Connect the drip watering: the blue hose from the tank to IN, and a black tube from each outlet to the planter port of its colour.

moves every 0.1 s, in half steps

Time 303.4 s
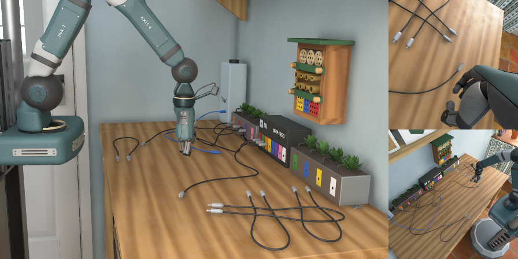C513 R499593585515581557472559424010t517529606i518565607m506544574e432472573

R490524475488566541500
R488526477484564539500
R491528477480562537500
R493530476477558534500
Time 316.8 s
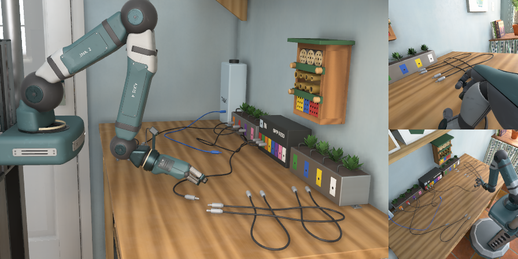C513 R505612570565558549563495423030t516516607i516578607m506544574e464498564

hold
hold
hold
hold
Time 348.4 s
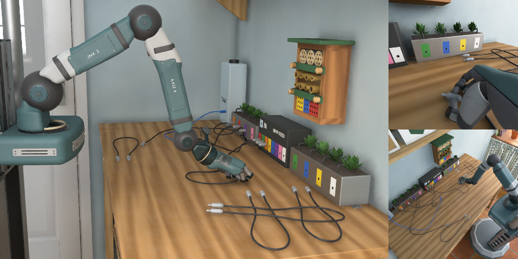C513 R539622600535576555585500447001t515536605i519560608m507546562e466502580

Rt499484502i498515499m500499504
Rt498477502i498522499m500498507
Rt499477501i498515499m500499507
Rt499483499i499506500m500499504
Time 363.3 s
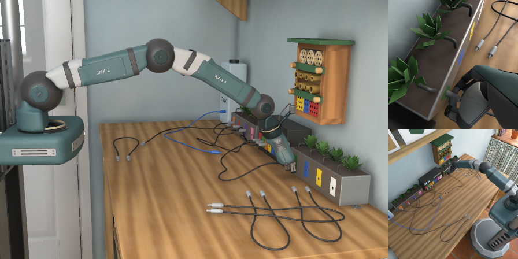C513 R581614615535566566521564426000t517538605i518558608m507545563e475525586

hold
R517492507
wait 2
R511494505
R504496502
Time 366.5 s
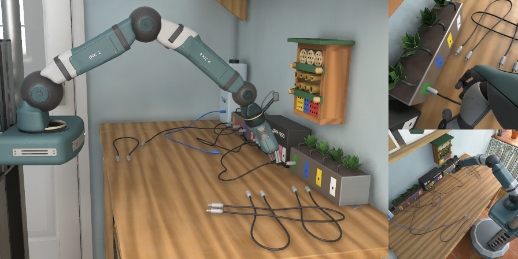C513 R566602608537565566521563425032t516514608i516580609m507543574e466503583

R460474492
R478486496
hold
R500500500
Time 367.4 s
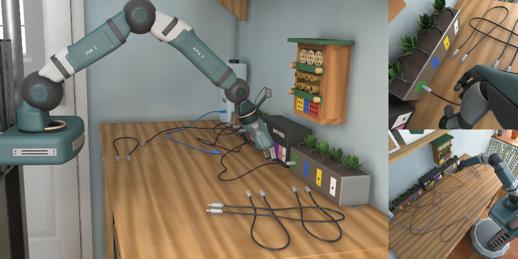C513 R562600606535566566526561425022t516521607i517572608m507543574e462497581

R511514460478462479500t501510497i501492496m500500498
R512516455474460477500t500498500i500498500m500501500
R513516453471460477500t500499500
R512516452471462477500t500498501i500499501m500500501
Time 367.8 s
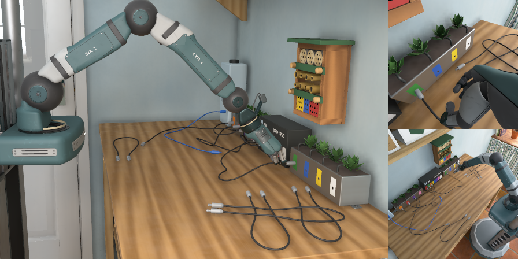C513 R565604596527574562558539428015t517526606i517566607m507544574e464499577

R512518455469466478500t501510497i502489496m500500498
R512520452469468481500t501502500i500501500m500500501
R512522452470472482500
R514526448474478484500t500496502
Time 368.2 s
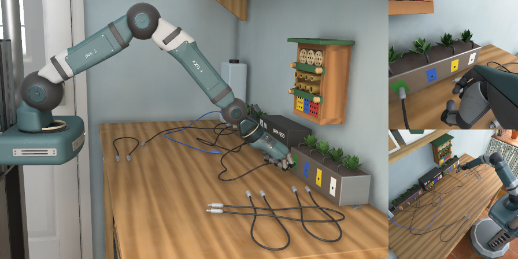C513 R567608586526583550577514438010t518529605i518564607m507544574e466501573

R513532446476484488500
R513532449484492492500
R510528459491498494500
R504516475495500496500
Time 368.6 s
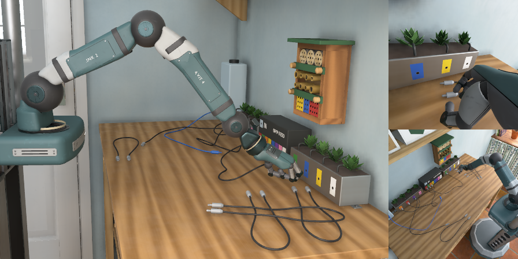C513 R570614576528587542582501443014t518527607i517567607m507544575e469506569

R502506489
hold
hold
R513510501
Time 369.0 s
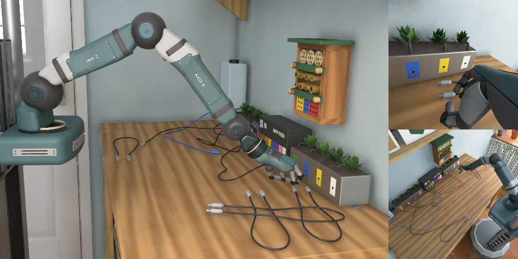C513 R570615575528587541582500443014t518527607i517567607m507544575e470507568

R527520500
R532528499
R527528500500500500500
R514526499
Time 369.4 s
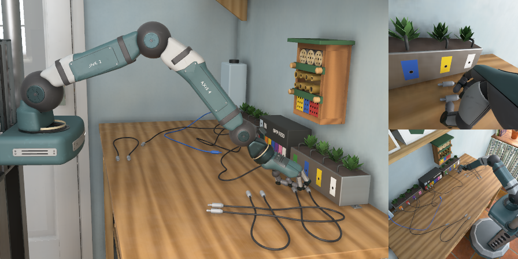C513 R576620575528587541582500443014t518527607i517567607m507544575e473514568

R506524498
R502516499
hold
Rt499500500
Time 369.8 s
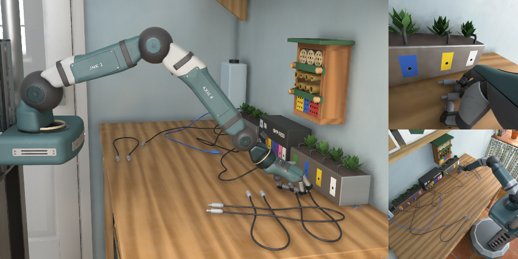C513 R577623575528587541582500443014t518527606i517567607m507544575e474517568

Rm499500499
Rt499505500i500495500
hold
hold
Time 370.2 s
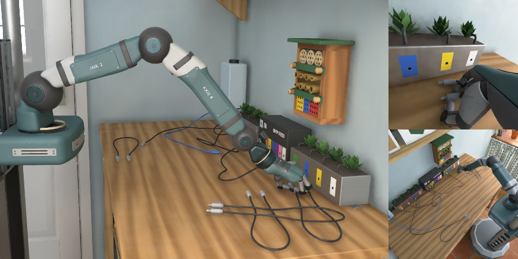C513 R577623575528587541582500443010t518529606i518565607m506544574e474517568

Ri501495500
Ri500500501
Rt500502500i500501500
Rt500503500
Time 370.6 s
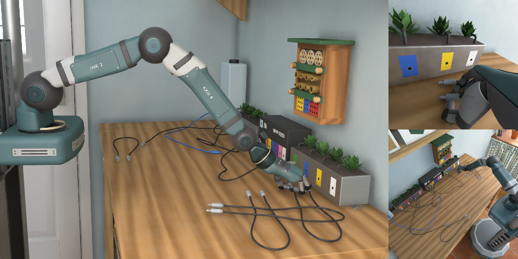C513 R577623575528587541582500443007t518532606i518563608m506544573e474517568

hold
Rt499503500
Rt499503500
hold
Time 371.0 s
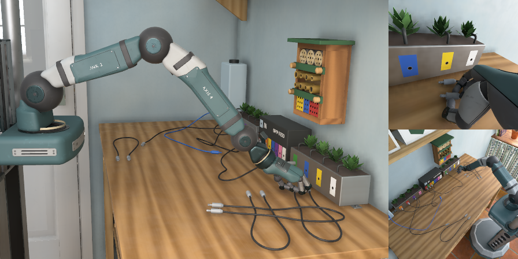C513 R576623575528587541582500443005t518534606i518564607m506544574e474517568

hold
Rt500499500i500499500
Rt499500499i500498499m501500498
Rm501500497
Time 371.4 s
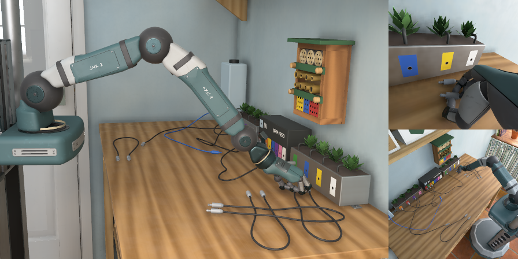C513 R577623575528587541582500443005t518534606i518563607m506544573e474517568

R497504495507506493500i500498500
R491504491514514485500m500500497
R489504488519518479500
R490504485521520475500t500501500i500499500m500500497
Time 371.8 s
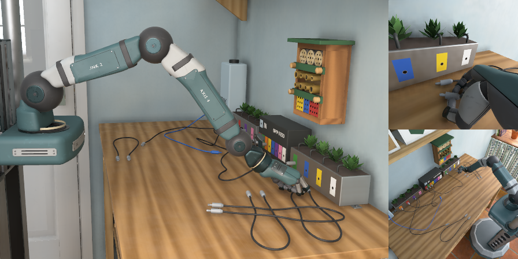C513 R576623573539580545578497437003t518534605i518562607m506544570e474516567

R491504487520518476500
R492504489516514481500i500498499m500500497
R495504494509508489500t499501500
hold
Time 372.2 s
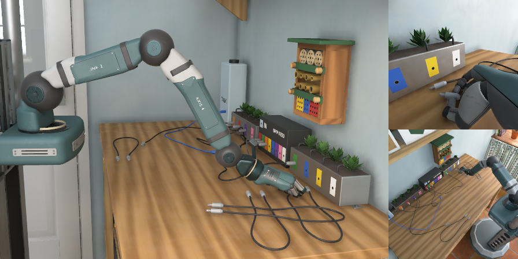C513 R575623572554569549571495429003t519535605i518561607m506544567e475518566

Ri500499500
hold
hold
Rt499500500m500500502
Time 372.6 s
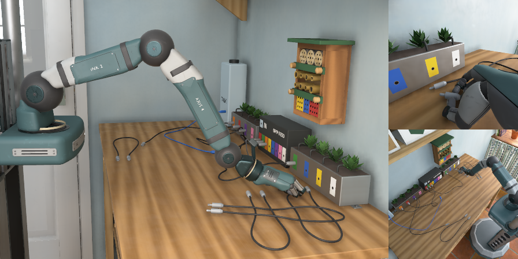C513 R575623572554568549571495429003t519535605i518561607m506544566e475518566

R499502498t499498501i500501501m500500505
R498500497t499497501m500499507
R497498495502502499500t499496501i500502501m500500507
R498498497t499497501m500501506
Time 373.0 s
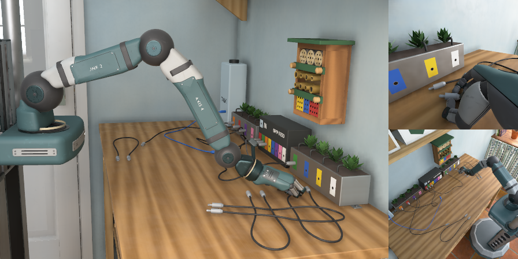C513 R575622571555568549570495429005t518533606i518562608m507543572e475518566

Rm499501505
hold
hold
Rt500505500i500499500m500501500
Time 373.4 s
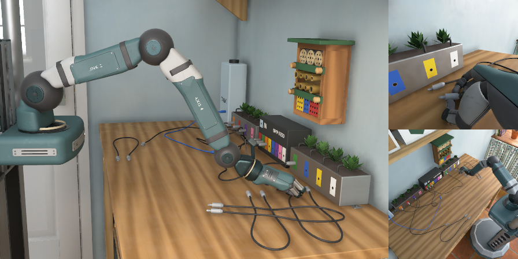C513 R575622571555568549570495429007t518531607i518563608m506543576e475518566

Rm500500499
hold
Rt500498499i500498499
Rt500499498i500496498m500500498
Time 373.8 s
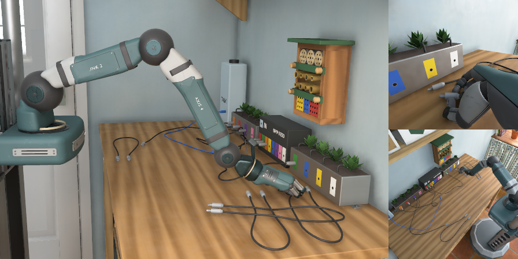C513 R575622571555568549570495429004t518535607i518563608m506543574e475518566

Rt500500498m501500497
Rt500501499m501500497
Rm500500497
Rm500500497
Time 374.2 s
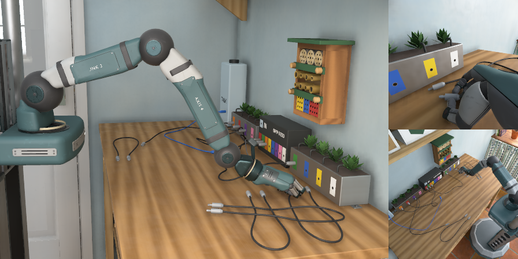C513 R575622571555568549570495429004t517533605i518561607m507543571e475518566

hold
Rm500501498
Rt500501500
hold
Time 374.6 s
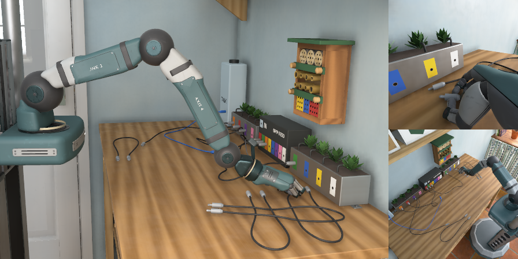C513 R575622571555568549570495429004t517534605i518560607m506544568e475518566

Rt501504499i501497499
Rt501507498i501494498m500500499
Rt501508497i501493497m500500497
Ri501493497
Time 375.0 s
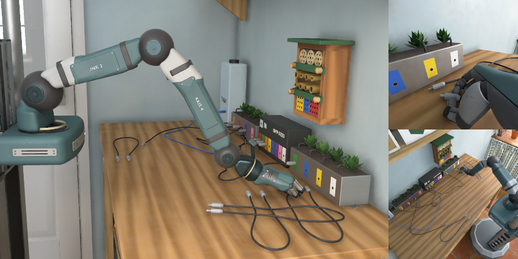C513 R575622571555568549570495429001t518536606i518559607m506544567e475518566

R500486503501500502500t501508496i501493497m500500497
R499462508504500502500m500501498
R493446527511502505500i502492497m500501498
R486444557521504509500
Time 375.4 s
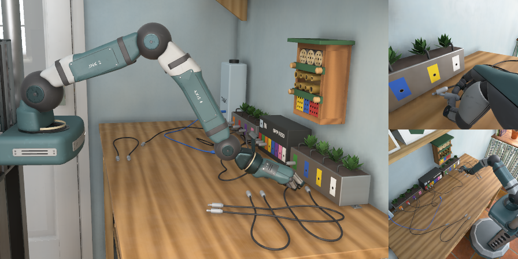C513 R574616573554567551570498428001t518536606i518559607m506545564e472512567

R481452583529506513500
R477462598532506517500t500505497i500495497m500500499
R473476603531506519500t500503498i500496498
R473488606532508521500t500504498
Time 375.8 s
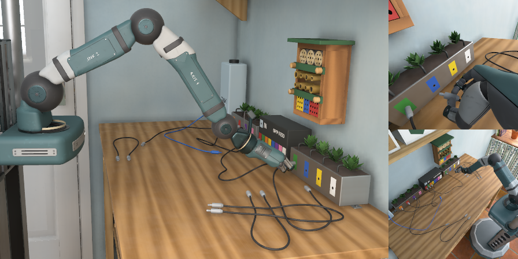C513 R569608592549560563565522427001t518536606i519559607m506545563e467504575

R473496610531508522500t500504498
R473500610528508522500
R473502610526510523500i500496498
R472504611526510523500
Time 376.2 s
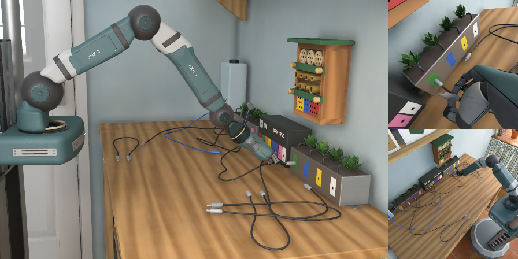C513 R564607615545554571555547430002t518535606i519559607m506545562e465502585

R472502611525512524500t501505498i500495498
R472502611520512525500
R472502611519512526500t501506498
R472504611519514526500t501506497
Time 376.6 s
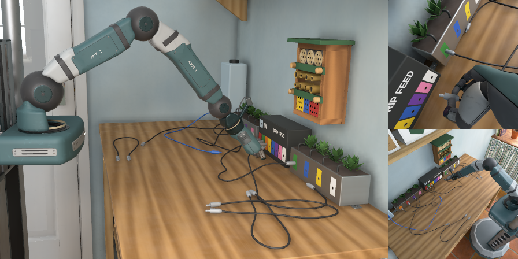C513 R558608638542550576539566435001t518536606i518558608m506545562e462503595

R473504610516514526500i501494497
R478506610513514525500t501506497
R493510593510514520500
R517520569507512513500
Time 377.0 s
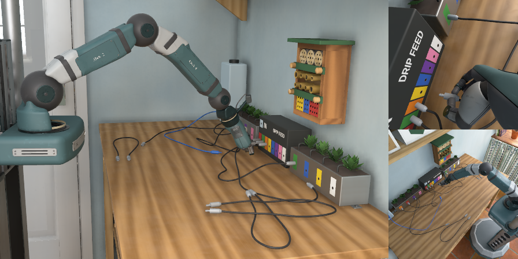C513 R554609659542549576519577439001t518536606i518558608m506545562e462508605

R536524543505508506500
R544524523
R534516510t500507497
R517506503
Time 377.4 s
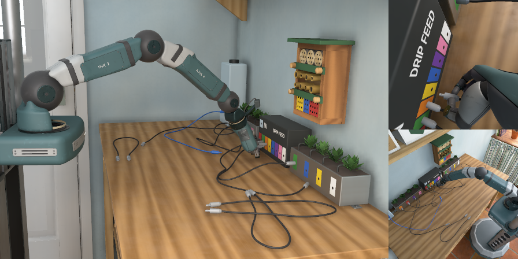C513 R562614666543550575514579440001t518536606i518558608m506545562e466520608

R504500499500500500500
hold
Rt501505497i501495497
Rt501504498i501496498
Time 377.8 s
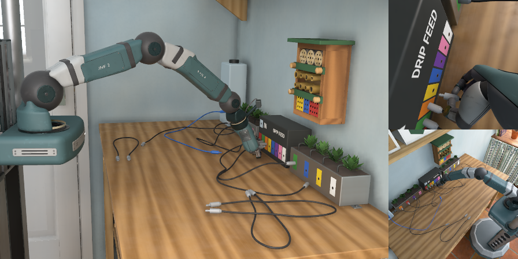C513 R562614666543550575514579440001t518536606i518558608m506545562e466521608

hold
hold
hold
hold
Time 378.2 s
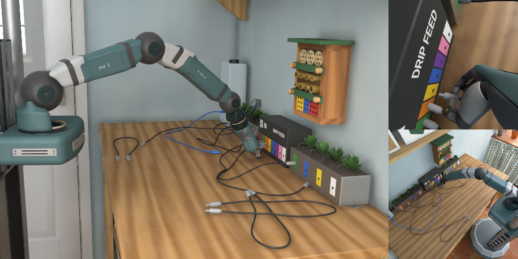C513 R562614666543550575515579440001t518536606i519558608m506545562e466521608

R508496501505512506500
R514496502507520513500t500505498
R514498502504516509500
R508498501t500505497i500495497
